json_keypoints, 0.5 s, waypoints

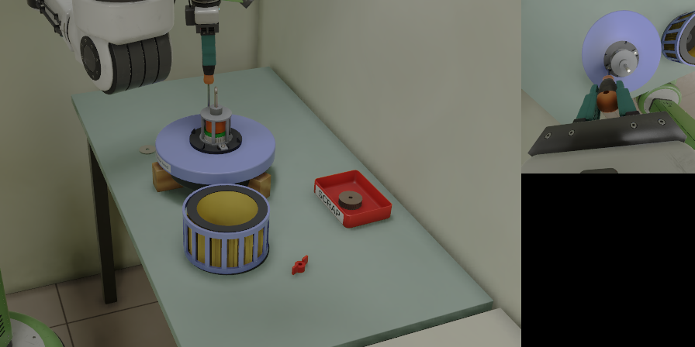R 294 529 289, 5 2 -100, 30 -95 0, 30. Base. Camera 760 -981 998, -18 82 -54, 97 24 3
{"arm": {"points": [288.6, 526.9, 408.8, 286.7, 553.0, 289.0, 301.6, 504.7, 288.9]}, "base": [0.0, 0.0, 0.000]}

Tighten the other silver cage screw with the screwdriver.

{"arm": {"points": [288.8, 526.6, 405.7, 288.0, 548.3, 285.9, 300.9, 509.1, 285.8]}, "base": [0.2, 0.0, 0.000]}
